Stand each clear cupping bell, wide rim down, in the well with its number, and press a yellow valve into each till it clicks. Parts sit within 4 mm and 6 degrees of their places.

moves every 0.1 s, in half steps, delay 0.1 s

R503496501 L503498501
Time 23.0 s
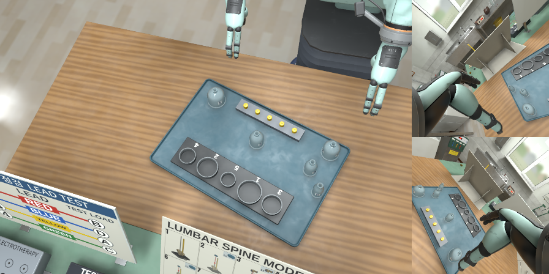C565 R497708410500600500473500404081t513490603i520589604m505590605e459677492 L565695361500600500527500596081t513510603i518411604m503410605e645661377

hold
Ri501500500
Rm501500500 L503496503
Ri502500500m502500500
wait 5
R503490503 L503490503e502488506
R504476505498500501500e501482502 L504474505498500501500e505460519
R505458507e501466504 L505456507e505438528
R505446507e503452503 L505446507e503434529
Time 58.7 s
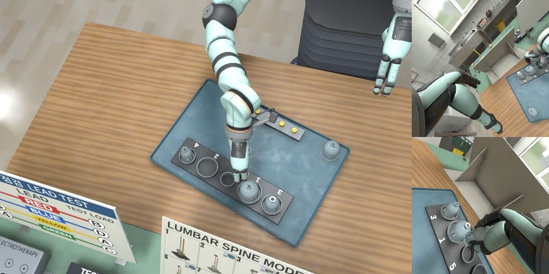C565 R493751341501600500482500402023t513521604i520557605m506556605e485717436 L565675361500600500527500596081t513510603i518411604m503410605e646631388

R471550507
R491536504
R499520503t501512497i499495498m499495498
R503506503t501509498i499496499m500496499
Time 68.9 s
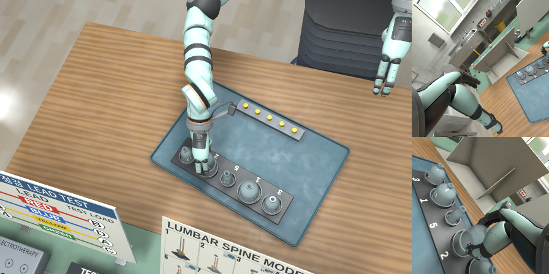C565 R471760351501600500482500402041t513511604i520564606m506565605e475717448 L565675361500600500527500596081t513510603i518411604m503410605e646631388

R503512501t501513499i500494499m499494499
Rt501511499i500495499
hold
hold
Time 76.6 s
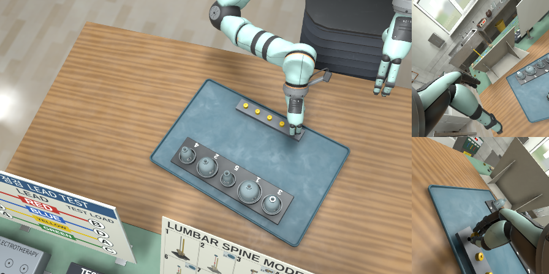C565 R533765376500600500482500402006t513530604i520550605m506548606e488735454 L565675361500600500527500596081t513510603i518411604m503410605e646631388

R476430434
R469448416
R467468406
R465482400
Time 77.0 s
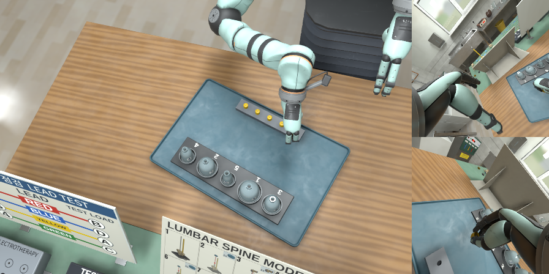C565 R528751361500600501482501402006t513530604i520549605m505548605e489727442 L565675361500600500527500596081t513510603i518411604m503410605e646631388

R463492401
R463496401
R465498406
R470500417
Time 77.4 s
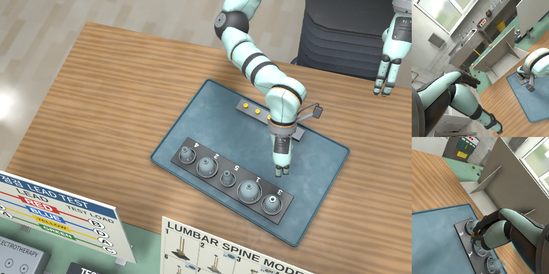C565 R520749339500600501482501402006t513530604i520549605m505548605e494718428 L565675361500600500527500596081t513510603i518411604m503410605e646631388

R478502440
R485502463
R491500482
R498500494
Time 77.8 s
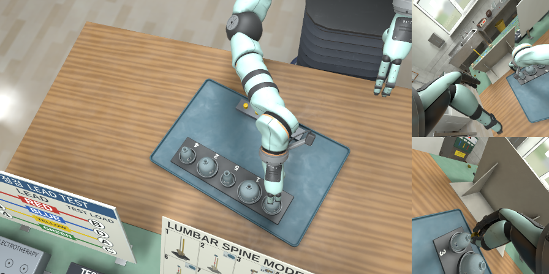C565 R514750324501600501482501402006t513530604i520549605m505548605e502710419 L565675360500600500527500596081t513510603i518411604m503410605e646631388

R500500500
hold
hold
hold
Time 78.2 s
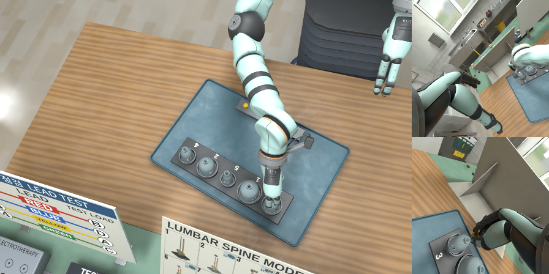C565 R514751323500600500482500402006t513530604i520549605m505548605e503709419 L565675361500600500527500596081t513510603i518411604m503410605e646631388

hold
R500500504
R498504505
R500506504
R501508504
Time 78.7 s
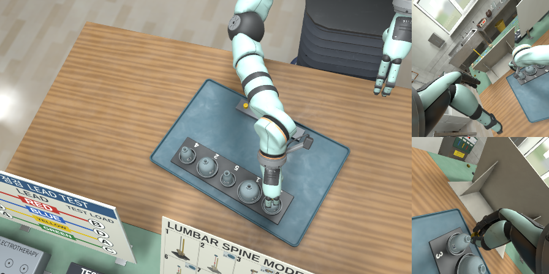C565 R514752323500600500481500402006t513530604i520549605m505548605e502710419 L565675361500600500527500596081t513510603i518411604m503410605e646631388

R501506504
R501506502
R501506502
R501506504
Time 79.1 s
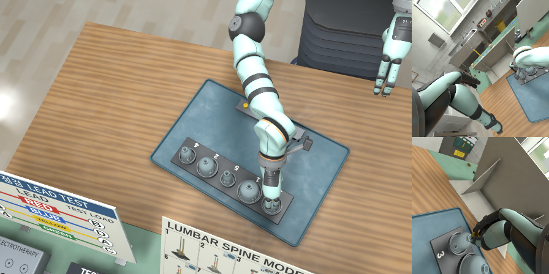C565 R514754323500600500482500402006t513530604i520549605m505548605e503711419 L565675361500600500527500596081t513510603i518411604m503410605e646631388

R501506504
R501508504
R501510504
R501512502
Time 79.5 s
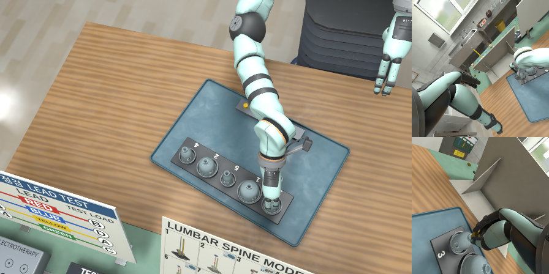C565 R514755323500600500482500402006t513530604i520549605m505548605e503711419 L565675361500600500527500596081t513510603i518411604m503410605e646631388

R501514502i499494498m500494498
R501514504
hold
R501508502
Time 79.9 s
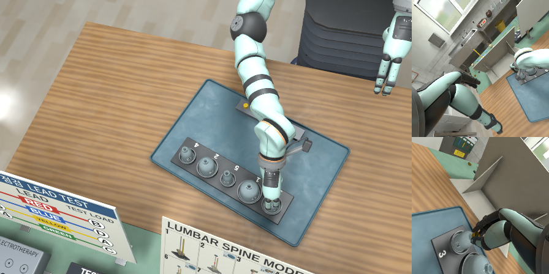C565 R514757323500600500482500402006t513530604i520549605m505548605e504711419 L565675361500600500527500596081t513510603i518411604m503410605e646631388

hold
hold
R501502502t500507498i499497499m500497499
R501498502t500499500i500499500m500499500
Ri500501500m500501500
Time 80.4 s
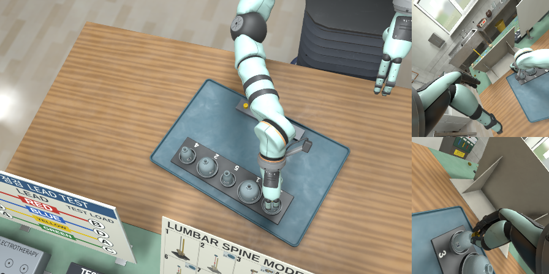C565 R514757323500600500482500402006t513530604i520549605m505548605e504711419 L565675361500600500527500596081t513510603i518411604m503410605e646631388

R501498504t500499500i500502500m500502500
Rt500499500i500503500m500503500
Rt500498500i500503500m500503500
Rt500494500i500506500m500508500
